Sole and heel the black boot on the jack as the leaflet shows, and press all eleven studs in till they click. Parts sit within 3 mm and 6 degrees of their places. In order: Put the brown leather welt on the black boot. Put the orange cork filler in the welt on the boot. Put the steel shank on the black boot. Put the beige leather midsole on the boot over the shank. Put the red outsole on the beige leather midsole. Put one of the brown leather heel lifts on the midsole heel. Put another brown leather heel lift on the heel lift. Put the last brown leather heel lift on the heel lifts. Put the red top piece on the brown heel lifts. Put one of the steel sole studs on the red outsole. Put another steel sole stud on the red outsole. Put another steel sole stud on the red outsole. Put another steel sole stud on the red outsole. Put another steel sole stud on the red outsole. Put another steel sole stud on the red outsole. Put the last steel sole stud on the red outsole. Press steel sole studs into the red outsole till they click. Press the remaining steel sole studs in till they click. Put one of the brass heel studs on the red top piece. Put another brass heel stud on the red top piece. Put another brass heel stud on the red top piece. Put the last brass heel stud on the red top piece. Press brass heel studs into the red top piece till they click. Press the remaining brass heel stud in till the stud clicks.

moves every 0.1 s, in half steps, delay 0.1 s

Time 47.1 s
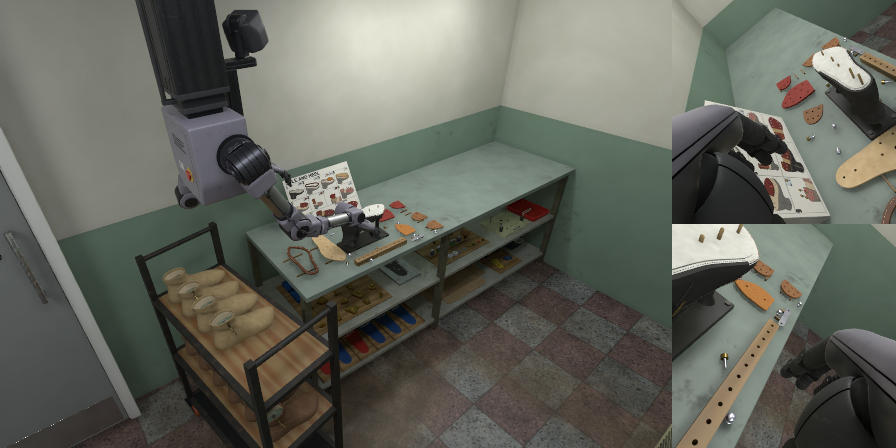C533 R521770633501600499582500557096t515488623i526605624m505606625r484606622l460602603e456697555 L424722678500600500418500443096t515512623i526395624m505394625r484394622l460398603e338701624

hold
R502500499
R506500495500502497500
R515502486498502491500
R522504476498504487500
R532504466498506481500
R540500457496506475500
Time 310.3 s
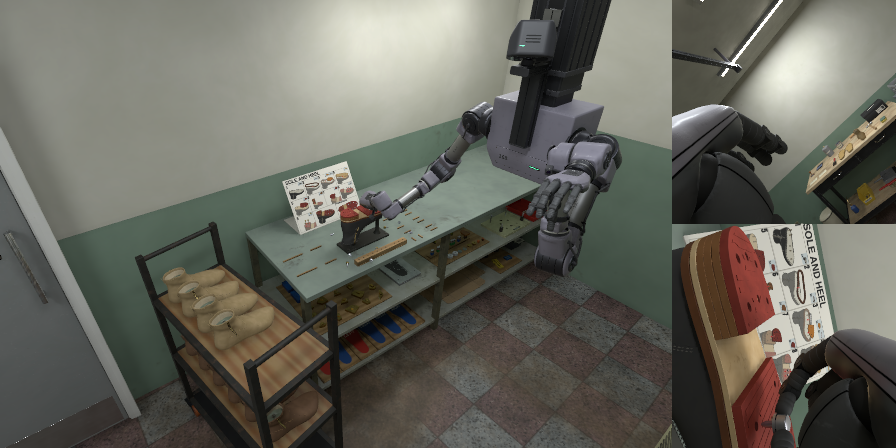C533 R533760688527577558424480562004t515532608i522556610m505545564r488542557l472539553e612703671 L611627445460575448562564545096t515512623i526395624m505394625r484394622l460398603e650686485

hold
R500502500
hold
R500502500
R500502500
R500504500
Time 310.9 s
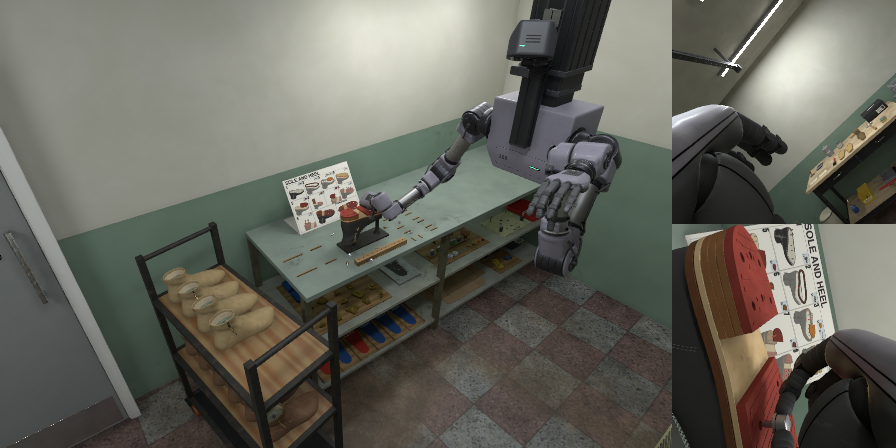C533 R532761688527577558424480562004t515532608i522556610m505545564r488542557l472539553e612704671 L611627445460575448562564545096t515512623i526395624m505394625r484394622l460398603e650686485

hold
R500502500
R500502500
R500504500
hold
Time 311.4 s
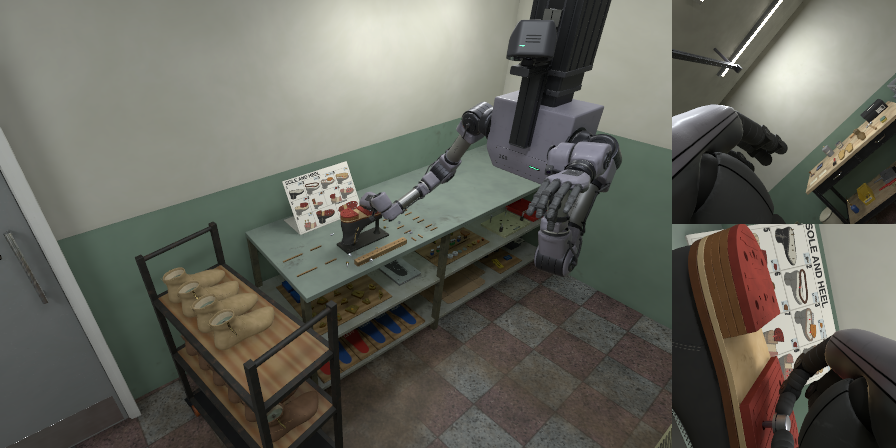C533 R532762688527577558424480562003t515532608i522555610m505545564r488542557l472539553e612704670 L611627445460575448562564545096t515512623i526395624m505394625r484394622l460398603e650686485

R500504500
R500504500
hold
hold
hold
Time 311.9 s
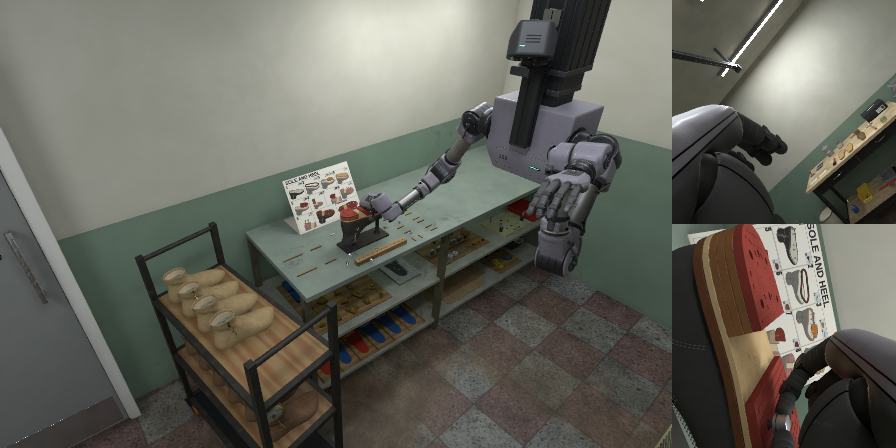C533 R532762688527577558424480562003t515532608i522555610m505545564r488542557l472539553e612704670 L611627445460575448562564545096t515512623i526395624m505394625r484394622l460398603e650686485

Rt500502500i500498499
Rt500501500i500499500
Rt500499500i500501500
hold
Rt500499499i500501499
Rt500498500i500501500
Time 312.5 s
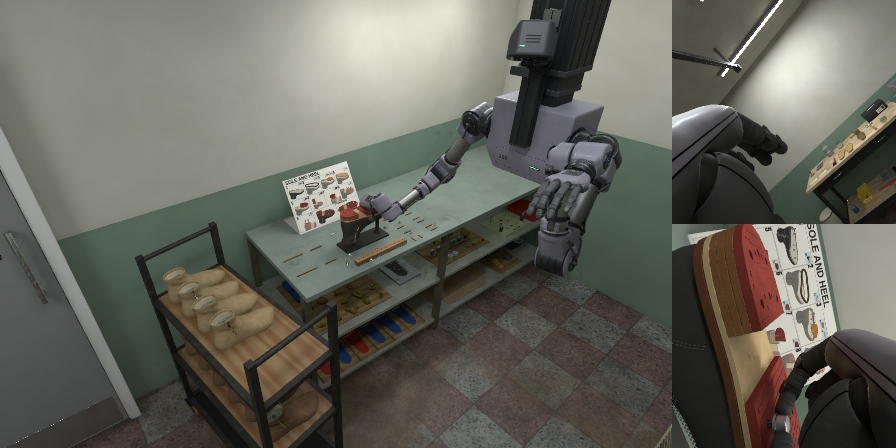C533 R532762688527577558424480562005t515530608i522557610m505545564r488542557l472539553e612704670 L611627445460575448562564545096t515512623i526395624m505394625r484394622l460398603e650686485

Rt500495500i500505500m500500501
Rt500492502i501510500m500499505r500499504l500499503
Rt501495500m500499507r500498506l500499504
Rt501498500m500499507r500498506l500499505
Rt500502499i500502500m500500505r500499505l500499504
